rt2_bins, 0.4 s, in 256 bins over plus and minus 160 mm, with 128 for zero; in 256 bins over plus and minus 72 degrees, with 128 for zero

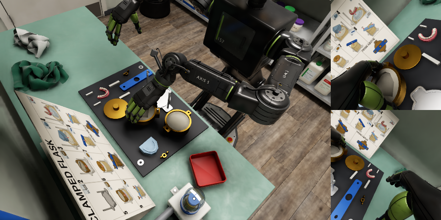R 448 -246 1097, 0 0 -100, 100 0 0, 96, tips 15 -12 123, 21 106 124, 4 106 125, -13 107 122, -28 104 102. L 548 -3 965, 0 3 -100, -99 17 1, 95, tips 16 -2 126, 22 -111 120, 4 -111 123, -12 -106 121, -28 -104 102. Base. Camera 815 365 1618, -41 -40 -82, -76 64 7

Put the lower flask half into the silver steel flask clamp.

0 128 128 128 128 128 128 0 128 128 128 128 128 128 128 128 128 128 128 128 128 128 128 115 123 140 128 128 84 44 128 128 128 128 128 128 128 128 128 128 128 128 128 128 128 128 128 128
